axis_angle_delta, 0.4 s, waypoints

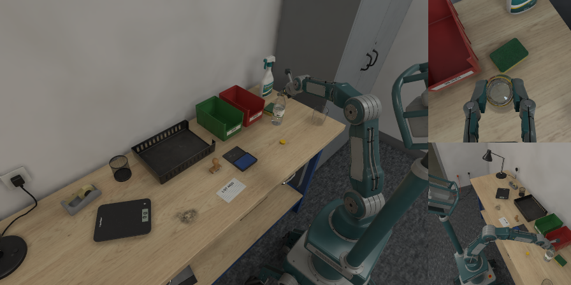R 615 -301 199, 63 -32 -71, -45 -89 0, 26. Base. Camera 10 858 996, 51 -53 -68, -72 -69 0

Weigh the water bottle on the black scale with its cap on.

position: 0.0 0.1 1.7; rotation: 0.03 -0.99 0.14 0.2; gripper: 0.1
